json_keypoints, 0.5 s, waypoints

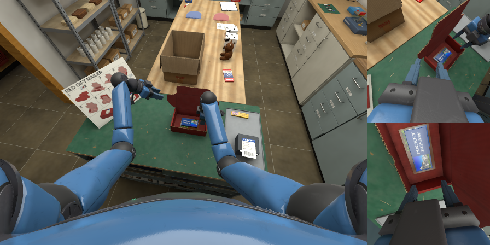R 588 -119 118, 18 -2 -98, 97 -19 18, 62. L 657 140 256, 30 -65 -69, -90 -44 2, 42. Base. Head 0 58. Camera 98 2 849, 53 0 -85, 0 -100 0
{"right": {"points": [566.8, -116.7, 235.8, 548.4, -111.5, 110.4, 628.1, -126.7, 125.1]}, "left": {"points": [620.6, 218.2, 338.9, 628.5, 126.1, 256.3, 684.6, 153.3, 254.8]}, "base": [0.0, 0.0, 0.000], "head": [0.000, 1.013]}

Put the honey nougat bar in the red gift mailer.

{"right": {"points": [577.7, -274.3, 249.0, 576.1, -269.2, 122.9, 649.1, -286.1, 145.6]}, "left": {"points": [621.2, 216.7, 338.9, 629.0, 124.8, 256.1, 685.1, 152.1, 254.7]}, "base": [-0.2, -0.1, 0.000]}
